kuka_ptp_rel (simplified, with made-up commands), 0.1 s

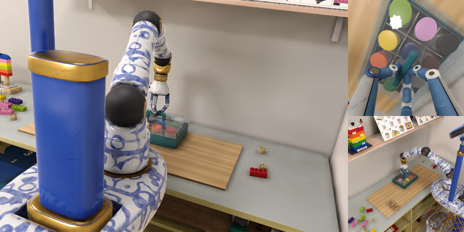R joints -18 52 -7 73 8 60 5, 600 138 115, -7 0 -100, 99 7 -7, 7, tips 0 -18 145, 6 6 143, -5 6 142. Torso joints 577. Base. Camera -629 -380 625, 88 31 -36, 37 -93 10

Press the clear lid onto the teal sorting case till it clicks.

PTP_REL {A1 0.00, A2 0.08, A3 0.01, A4 -0.06, A5 0.00, A6 -0.02, A7 0.01}
GRIP(0.0)
SET_thumb({thumb_x 0.0, thumb_y -6.1, thumb_z 2.5})
SET_index({index_x 5.0, index_y 4.0, index_z 3.5})
SET_middle({middle_x -4.5, middle_y 3.0, middle_z 3.0})
